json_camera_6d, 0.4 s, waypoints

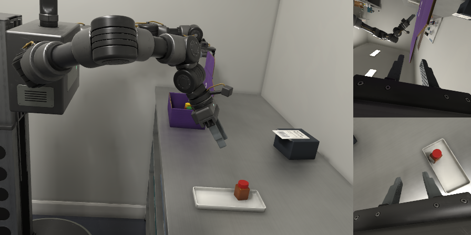R 135 66 1044, 47 86 21, -19 33 -93, 46. L 132 -281 1597, 6 36 -93, 99 10 10, 36. Base. Camera 543, 11 -93 -35
{"right": {"position": [0.135, 0.066, 1.044], "rotation": [0.863, -0.394, -0.315, -0.188, 0.328, -0.926], "gripper": 0.046}, "left": {"position": [0.132, -0.281, 1.597], "rotation": [-0.128, 0.928, 0.350, 0.990, 0.097, 0.104], "gripper": 0.036}, "base": [0.000, 0.000, 0.000]}

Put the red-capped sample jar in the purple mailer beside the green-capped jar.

{"right": {"position": [0.166, 0.122, 0.970], "rotation": [0.843, -0.376, -0.385, -0.278, 0.309, -0.910], "gripper": 0.046}, "left": {"position": [0.132, -0.281, 1.598], "rotation": [-0.127, 0.928, 0.349, 0.990, 0.097, 0.103], "gripper": 0.036}, "base": [0.000, 0.000, 0.000]}
